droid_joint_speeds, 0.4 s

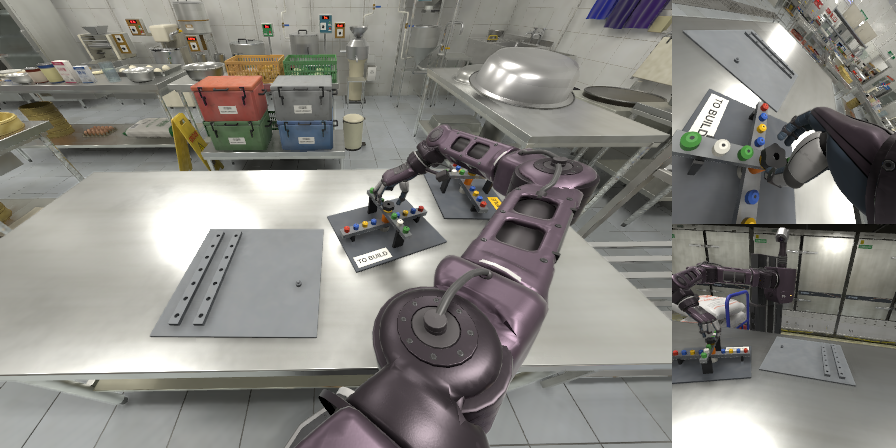R joints 73 104 -85 70 136 -70 -80, 296 -572 123, 2 2 -100, 81 58 3, 40, tips 13 13 104, 20 65 106, 5 65 105, -8 34 55, -18 32 50. Torso joints 610. Base. Head -52 44. Camera 100 -69 535, 44 -56 -70, -79 -61 0

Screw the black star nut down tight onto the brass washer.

[-0.01, -0.02, -0.07, -0.02, 0.04, 0.04, -0.07, 0.51, 0.000, 0.000, 0.000, 0.000, 0.000, 0.000, 0.000, 0.000, 0.000, 0.000, 0.000, 0.000, 0.000, 0.000, 0.000, 0.000, 0.000, 0.000, 0.000, 0.00, 0.00]
